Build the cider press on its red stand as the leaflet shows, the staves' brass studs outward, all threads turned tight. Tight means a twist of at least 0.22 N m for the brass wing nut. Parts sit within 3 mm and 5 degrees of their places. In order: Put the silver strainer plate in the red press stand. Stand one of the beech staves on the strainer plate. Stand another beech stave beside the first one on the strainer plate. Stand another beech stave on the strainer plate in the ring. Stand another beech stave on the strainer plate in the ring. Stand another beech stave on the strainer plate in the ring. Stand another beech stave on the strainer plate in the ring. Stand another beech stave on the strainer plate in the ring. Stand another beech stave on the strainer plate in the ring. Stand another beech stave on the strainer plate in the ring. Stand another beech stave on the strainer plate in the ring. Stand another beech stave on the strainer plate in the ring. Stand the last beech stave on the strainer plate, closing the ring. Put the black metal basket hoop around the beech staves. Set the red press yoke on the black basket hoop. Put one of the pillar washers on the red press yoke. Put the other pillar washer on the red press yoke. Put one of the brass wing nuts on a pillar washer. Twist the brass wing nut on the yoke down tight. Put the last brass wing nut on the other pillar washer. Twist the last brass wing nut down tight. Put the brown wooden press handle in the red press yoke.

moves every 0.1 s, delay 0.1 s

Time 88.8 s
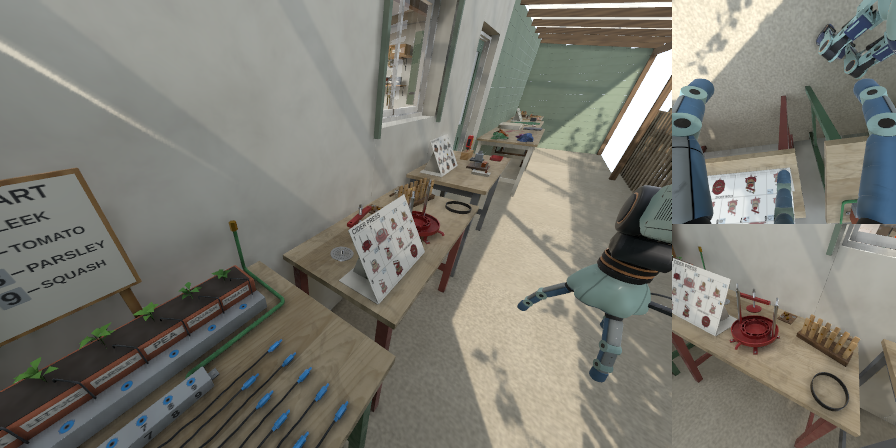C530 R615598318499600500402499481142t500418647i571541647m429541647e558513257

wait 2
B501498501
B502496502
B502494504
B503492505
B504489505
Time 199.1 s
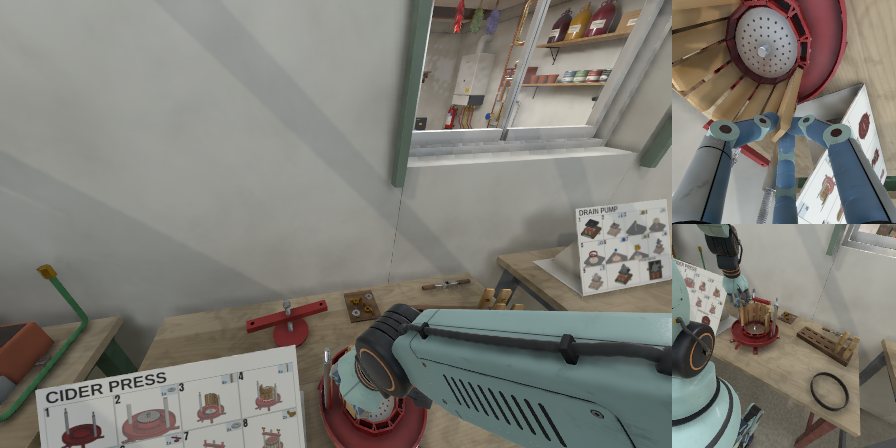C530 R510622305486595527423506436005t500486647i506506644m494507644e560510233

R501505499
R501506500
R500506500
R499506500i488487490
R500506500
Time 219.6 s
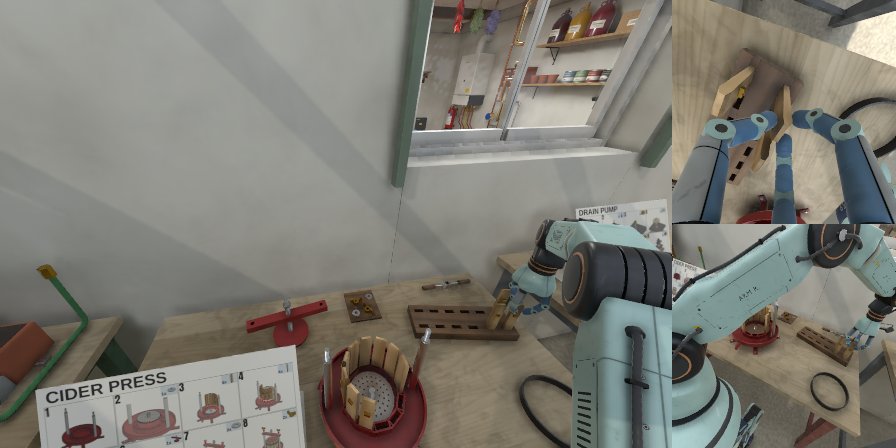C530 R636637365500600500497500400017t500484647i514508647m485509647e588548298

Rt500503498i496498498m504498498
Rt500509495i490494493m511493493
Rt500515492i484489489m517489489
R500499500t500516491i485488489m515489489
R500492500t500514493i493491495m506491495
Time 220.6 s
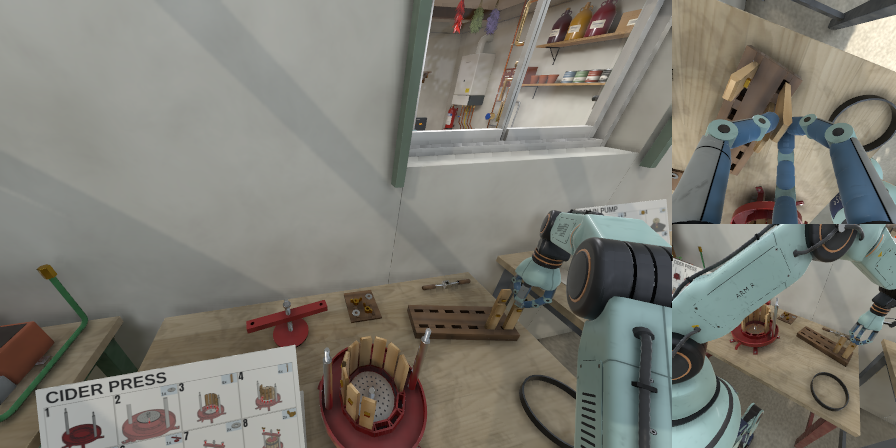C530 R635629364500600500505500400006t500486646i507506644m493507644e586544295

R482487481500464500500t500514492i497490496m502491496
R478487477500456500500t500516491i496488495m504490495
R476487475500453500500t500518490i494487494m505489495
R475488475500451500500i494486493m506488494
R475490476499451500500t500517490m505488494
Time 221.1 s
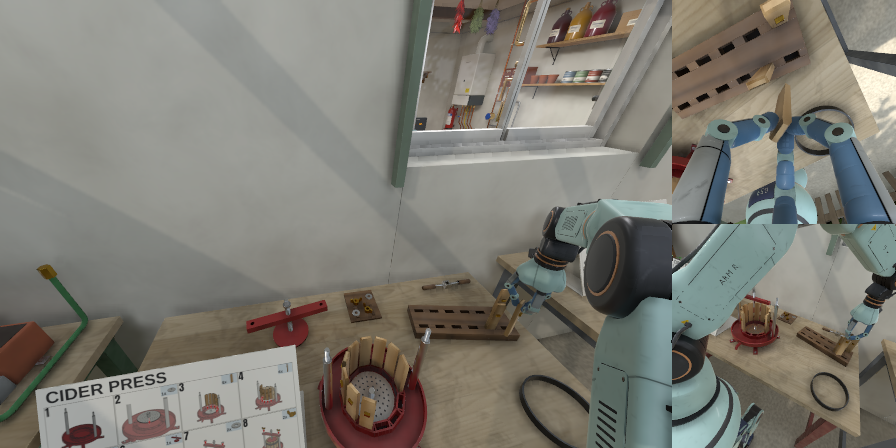C530 R625622353500600501572501430006t500485646i507506644m493506643e576530284

R475492477499451500500m505488495
R475494478499452500500
R474495478500451500500i495486494m504488495
R474496478500451500500
R473497478500450499500
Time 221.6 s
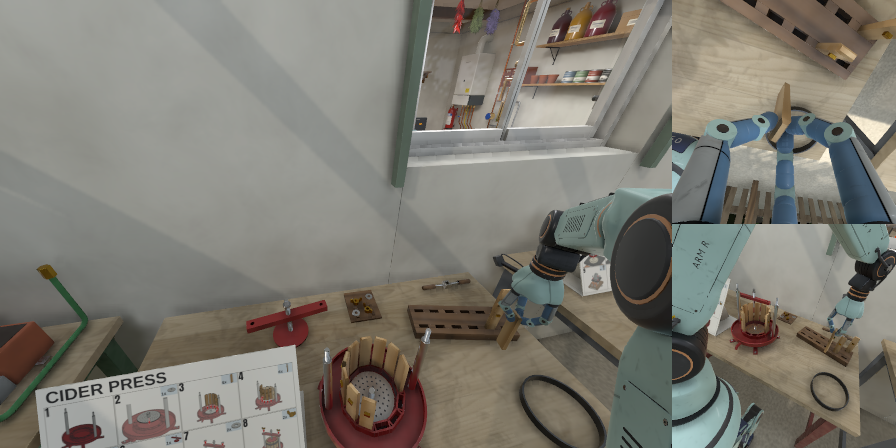C530 R611618340500600502599500514005t500485646i507505644m493505644e566520272

R473498479499450499500t500519490i497486494m502489495
R473499479499451499500
R472499480499451500500
R472499480500452500500m501488496
R472498481500451500500
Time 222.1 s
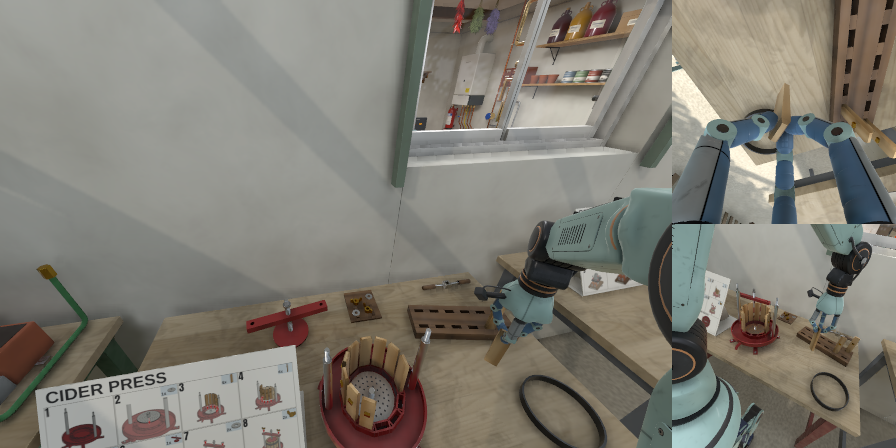C530 R596618329500600502549498587005t500485646i507505644m493505643e556514260

R472497480500450499500
R473496481500451499500
R472496481499452499500t500517492i488492491m512492492
R471496482499451499500
R471495483500452499500
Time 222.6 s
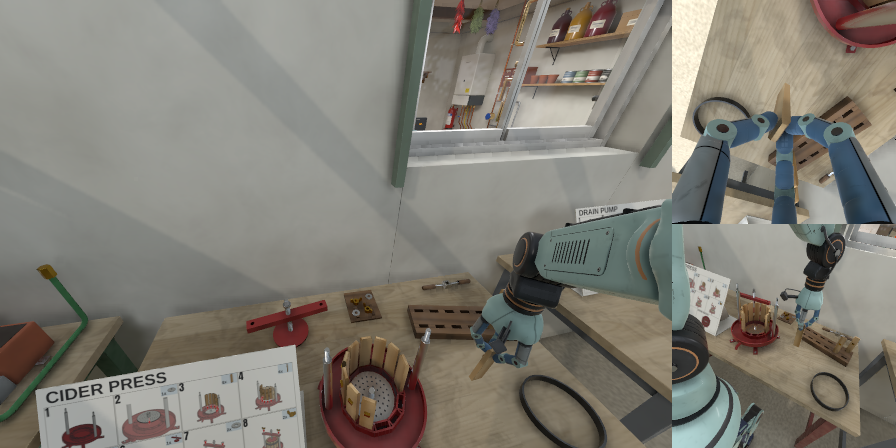C530 R581616319500600503460498591005t500485646i506506643m493506643e549511246

R471496484500452499500
R470496484500451499500
R471497486500452499500i489489491m511490491
R471499487500452499500
R469500488500451499500
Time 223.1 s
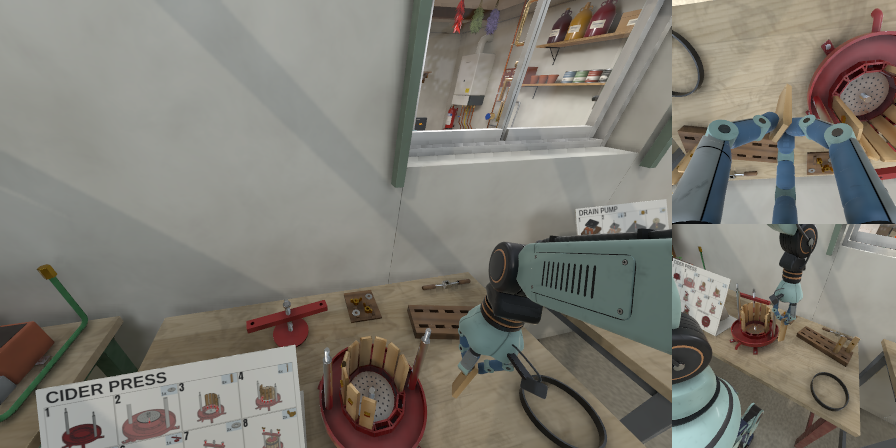C530 R565614310500600504403499524005t500486646i505506643m494506643e547510233

R468501489500451499500
R469502489500451499500
R469503490500452499500
R468504491501452499500
R468505491501451498500
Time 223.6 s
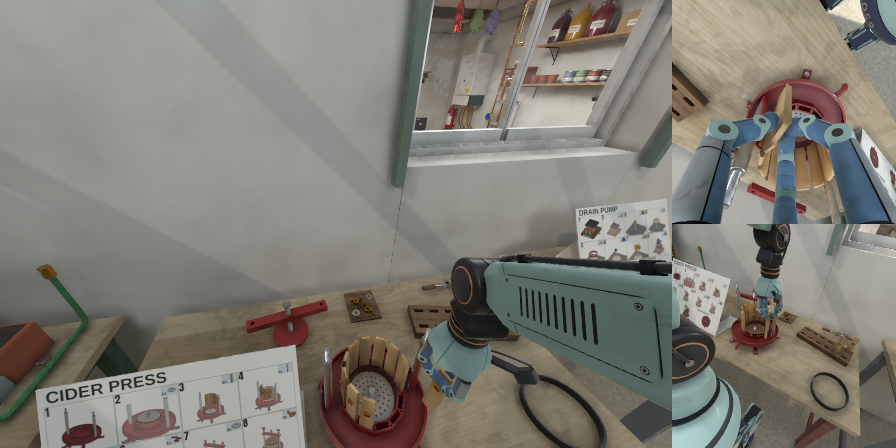C530 R548615304499600504422502438005t500486646i505506643m494506643e552510226

R468505491501451498500
R468506492500453499500
R471506493500457499500
R475506494500463499500
R482505496500473500500i490488491m511489491
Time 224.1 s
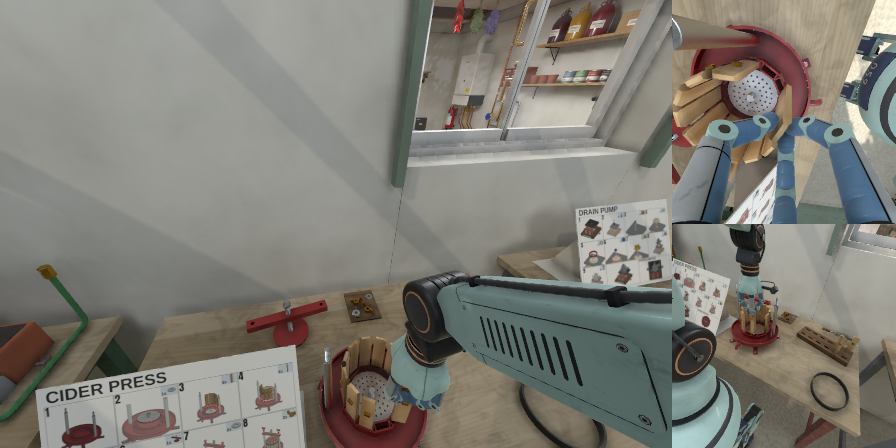C530 R532619300500600504497504400005t500486646i505506643m494506643e557510229

R488503497500482500500
R494502498500491500500t500513493i491492493m509492494
Rt500511495i494494496m506494496
R500500500500500501500
Ri494493495
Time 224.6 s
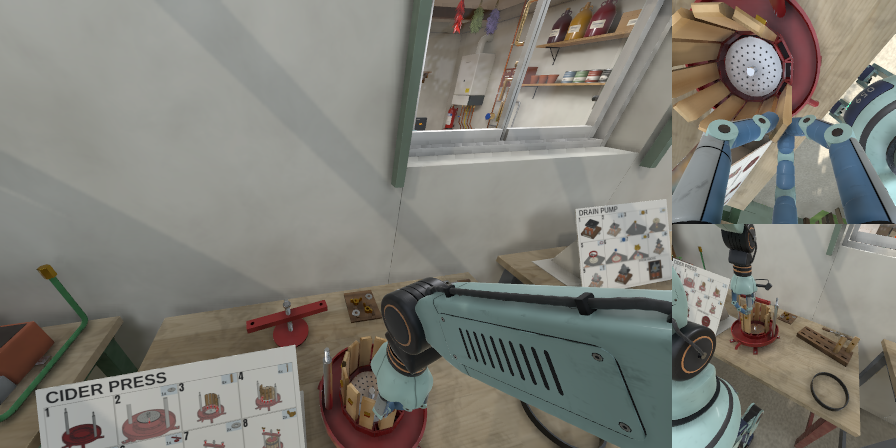C530 R527620299499600504520504402005t500485647i506506644m493506644e557510230

Rt500511494
hold
R498502501502500500500
R497503502503499500500
R498504501
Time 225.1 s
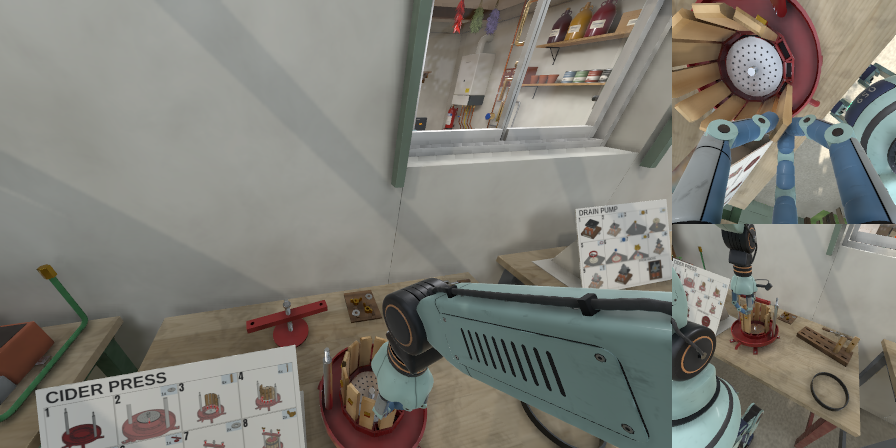C530 R527620299499600506520506402006t500485646i506506643m493506644e558510230

R499506500501500500500
R500506500
R500505500
R500506500
R500506500
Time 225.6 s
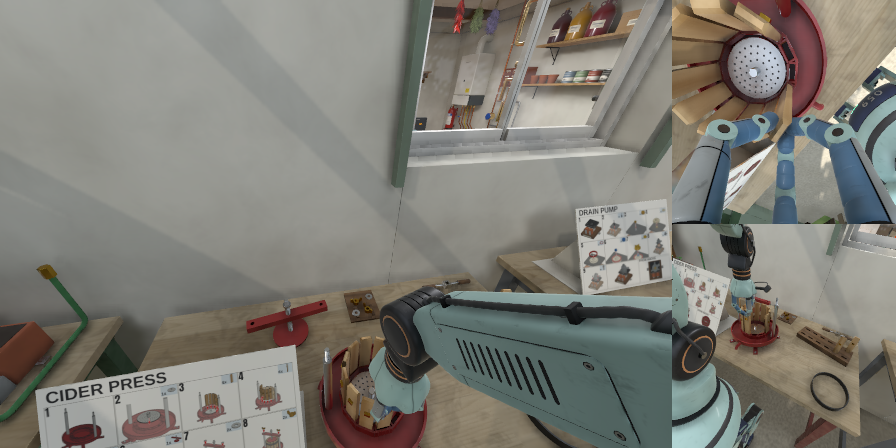C530 R526623299499600507521507402006t500485646i506506643m493506644e557510232

R500505500
R500505500
R500506500
R500506500
R500506500
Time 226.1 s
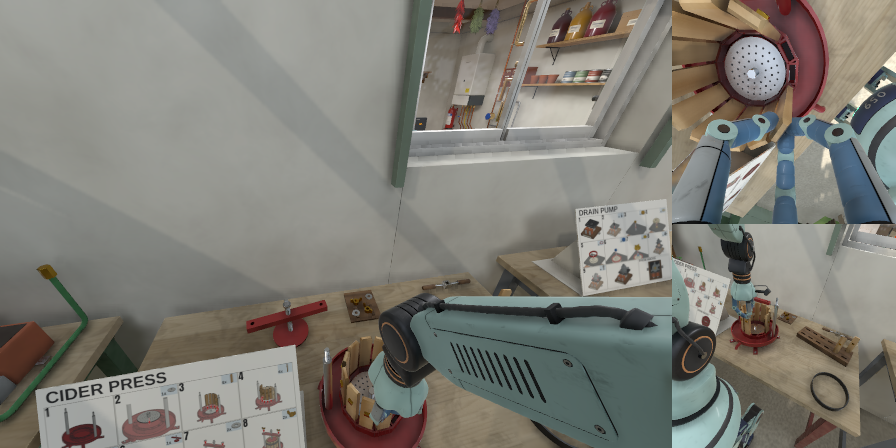C530 R526626299499600507521507402006t500485646i506506643m493506644e556510234

R500506501
R500505501
R500504500
Rt500512494i493493495m508493494
R500500500t500514493i490491493m510492493
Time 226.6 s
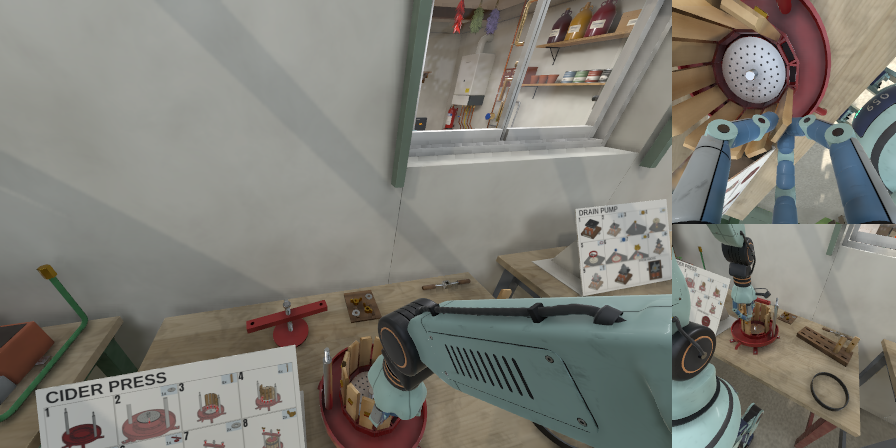C530 R526629300499600508521508402005t500485646i506506643m494506643e555510235

Rt500515492i490491492m511491492
Ri489491492
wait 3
Rt500512494i491492494m508493494
Rt500505498i497497498m503497498
Rt500499500i501500500m499500500
Rt500497500i503501500m498501500
Rt500495500i504502500m496502500
Rt500493500i509504502m492504502
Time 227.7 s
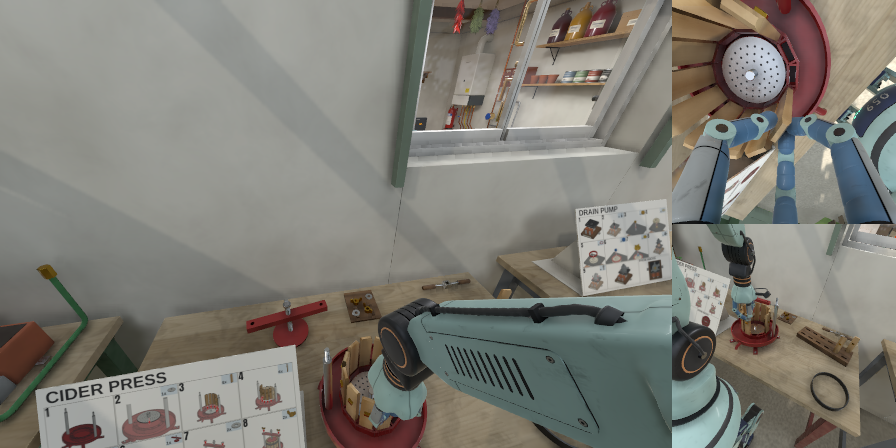C530 R526628300499600507521508402010t500483646i508508643m492507643e555510235

Rt500495500i510504502m491503502
Ri508502502m492502502
R500499500i505501501
R500493500i503500501m497501501
R501485500500501500500t500499500i503501501m497501501
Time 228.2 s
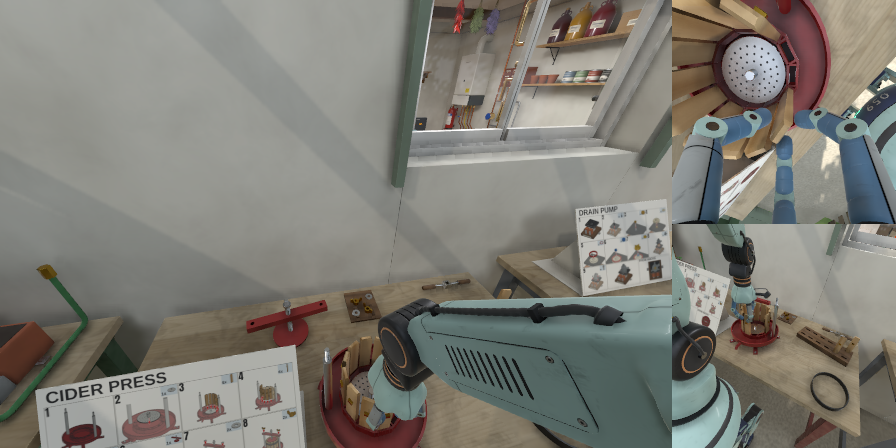C530 R526628300499600507521507402027t500477646i518511646m482511646e556510234

R504483500500506500500
R509486499499514501500
R517487500499525502500
R524485501499535502500
R529484501499544502500
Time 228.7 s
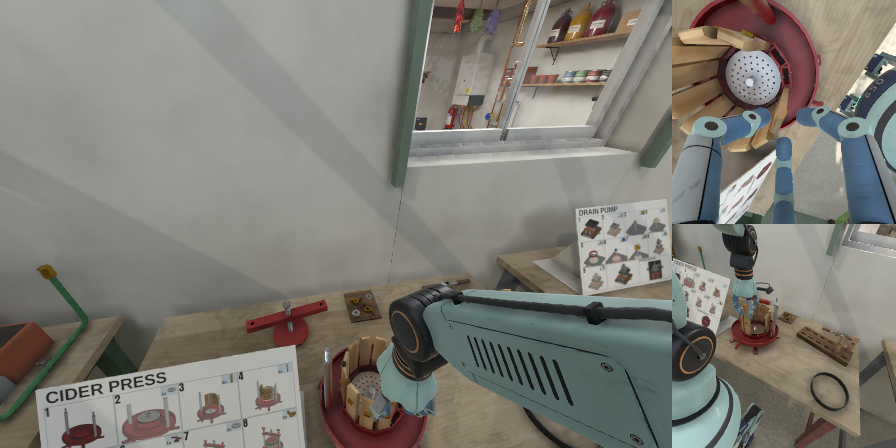C530 R532620299499600507493507401031t500476646i520512646m480512647e557510226

R532485503499548502500
R533487505499549502500
R533488506499551502500
R531491508499550501500
R532493510499551501500
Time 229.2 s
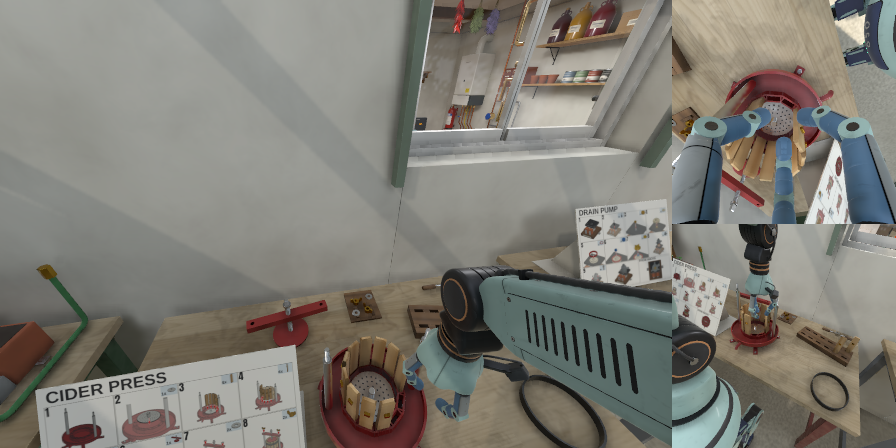C530 R548612302500600506417503445031t500476646i520512646m480512647e551510221

R531496513500550501500
R531498515501551501500
R529500517501549501500
R529502519501551501500
R528503521501550501500
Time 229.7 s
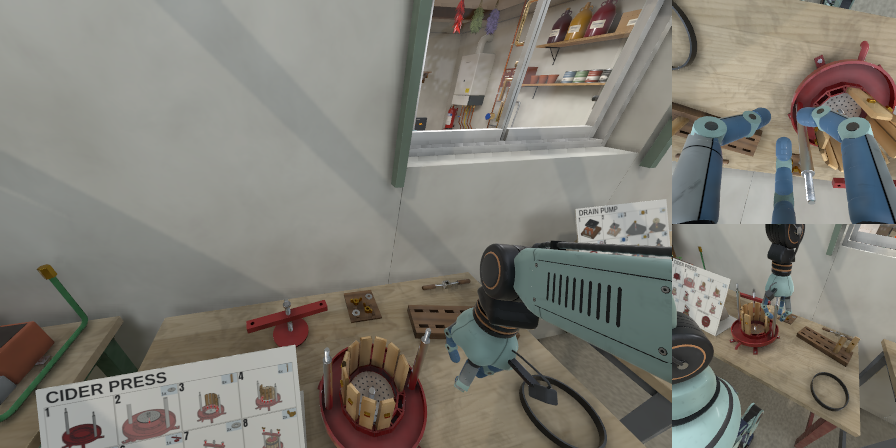C530 R565611309502600505406500535031t500476646i520512646m480512647e547510232

R528504523501551501500
R527504524501550501500
R527504524502551501500
R526504524503550501500
R526504525503551501500
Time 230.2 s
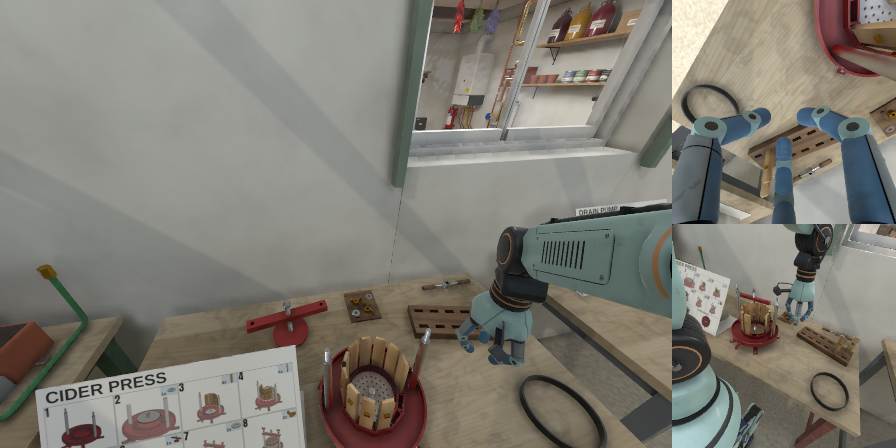C530 R580613322504600504474497597031t500476646i520512646m480512647e550511249

R525503525502550500500
R525503525502550500500
R524503525503550500500
R524503525503550500500
R523504525504550500500
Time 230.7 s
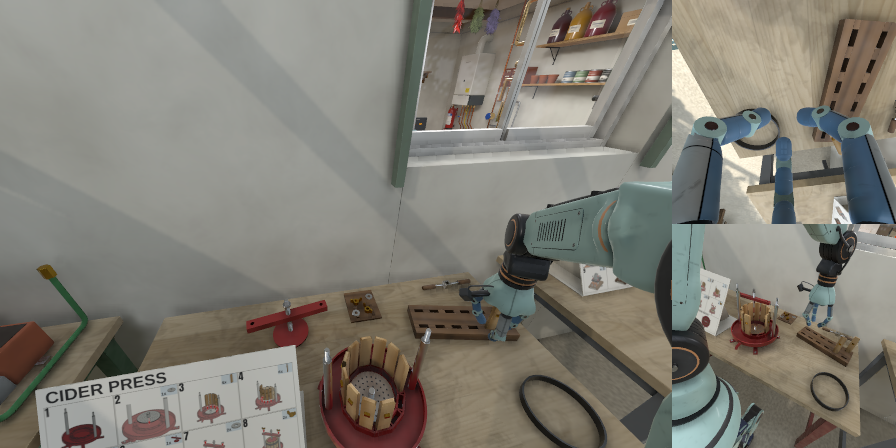C530 R593614335506600502563495577031t500476646i520512646m480512647e557516264

R523505524504550500500
R523506523504551500500
R522507523504550500500
R521508523504551500500
R521509521504550499500
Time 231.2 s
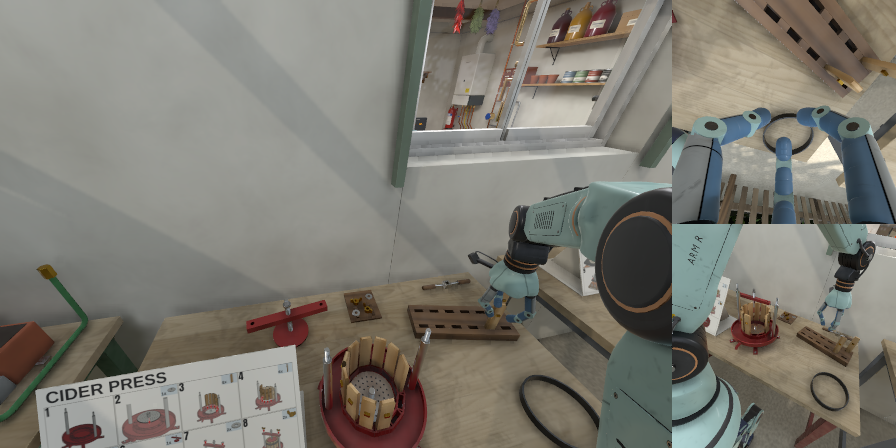C530 R606618348507600501600493494031t500476646i520512646m480512647e565523278

R521511520504550499500
R520513520505550499500
R519514520505550499500
R519514520505550499500
R518514518505546499500
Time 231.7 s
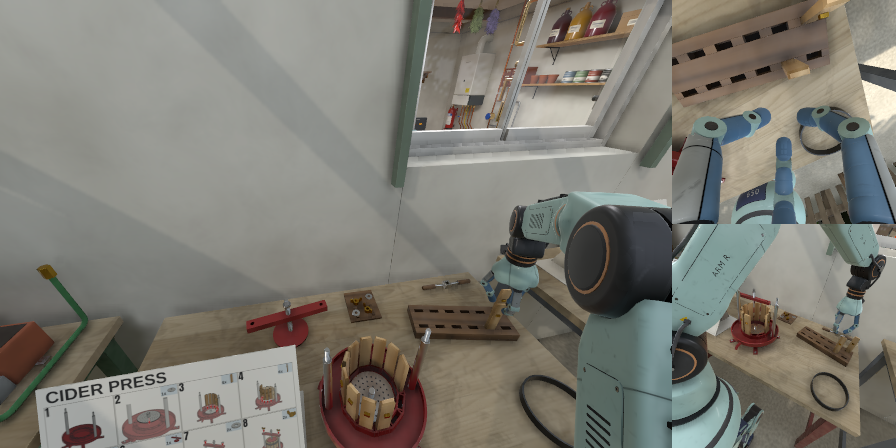C530 R617624359509600500554495416031t500476646i520512646m480512647e573533289

R516514515505541499500
R512511511503531499500
R508508507502520499500
R504505503502510499500
R501502501
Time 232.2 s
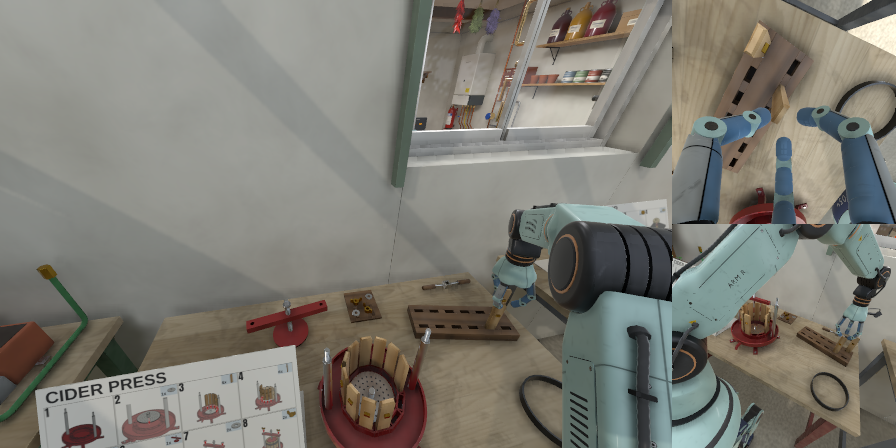C530 R623630366510599499498499400031t500476646i520512646m480512647e577539295

hold
hold
R499506500
R499513499
R499516499500499501500
